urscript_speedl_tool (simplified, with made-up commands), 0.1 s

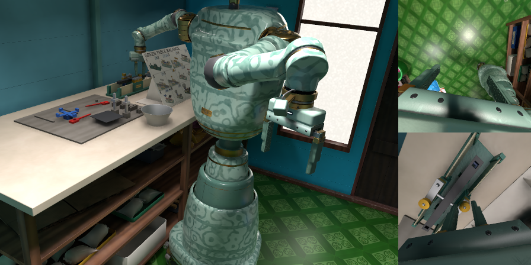R -303 497 1968, 0 100 0, 91 0 41, 31. L 217 334 681, 0 100 0, -64 0 77, 110. Base. Camera 603, 3 39 92, 100 -7 0

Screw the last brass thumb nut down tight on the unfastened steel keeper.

right: speedl(in_tool([0.000, 0.000, 0.000, 0.00, 0.00, 0.00]), a=5)
right: rq_move(184)
left: speedl(in_tool([0.000, 0.000, 0.000, 0.00, 0.00, 0.00]), a=5)
left: rq_move(0)
set_base([0.000, 0.000, 0.00])
